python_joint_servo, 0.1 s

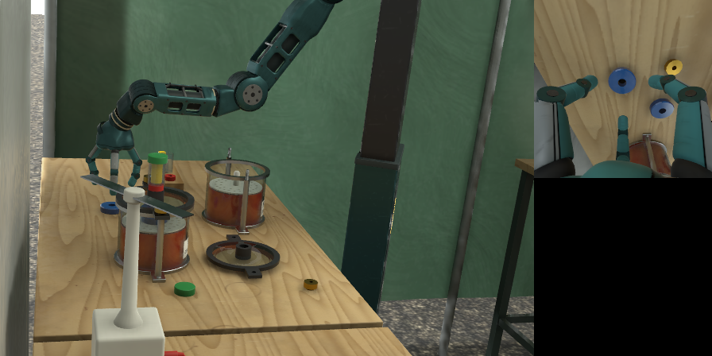R joints -36 28 66 -28 -64 -132, 514 260 74, 0 0 -100, -99 11 0, 85, tips 0 -50 153, 44 25 153, -44 26 153. Torso joints 833. Base. Camera -222 1960 660, 19 -94 -28, -97 -23 9
arm.servo_j([-0.628, 0.483, 1.148, -0.495, -1.126, -2.304])
arm.gripper.move(0.085)
arm.move_thumb(0.000, -0.050, 0.153)
arm.move_index(0.044, 0.025, 0.153)
arm.move_middle(-0.044, 0.026, 0.153)
torso.move(0.833)
base.move(0.000, 0.000, 0.000)

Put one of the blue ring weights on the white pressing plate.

arm.servo_j([-0.623, 0.497, 1.117, -0.495, -1.110, -2.300])
arm.move_thumb(0.000, -0.051, 0.153)
base.move(-0.001, 0.000, 0.000)
